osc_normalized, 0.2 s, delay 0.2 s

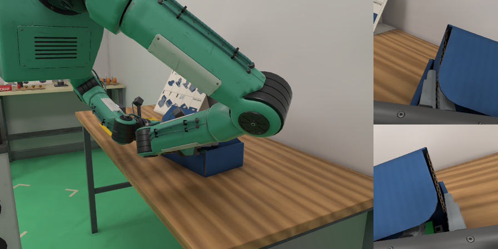R 480 -109 107, 99 -5 -13, -7 -99 -14, 26. L 473 97 106, 98 15 -11, 17 -98 13, 2. Base. Camera -101 -846 392, 54 81 -25, 83 -55 0

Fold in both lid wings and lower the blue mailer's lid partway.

[-0.163, -0.010, 0.021, 0.000, 0.000, 0.000, 0.52, 0.000, 0.000, 0.000, 0.000, 0.000, 0.000, 1.00, 0.000, 0.000, 0.000]
